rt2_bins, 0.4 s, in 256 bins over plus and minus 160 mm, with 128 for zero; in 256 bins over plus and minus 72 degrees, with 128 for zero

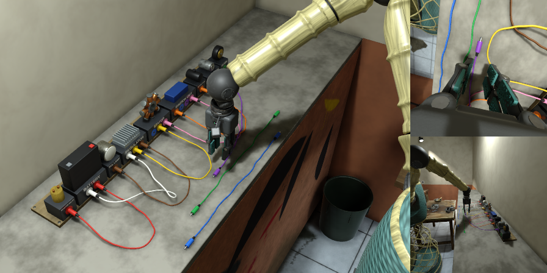R 633 -306 1083, 0 -1 -100, 99 -14 0, 32. Base. Camera 285 649 2053, 28 -68 -67, -92 -39 0

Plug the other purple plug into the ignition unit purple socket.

0 125 140 120 128 128 131 181 128 128 128
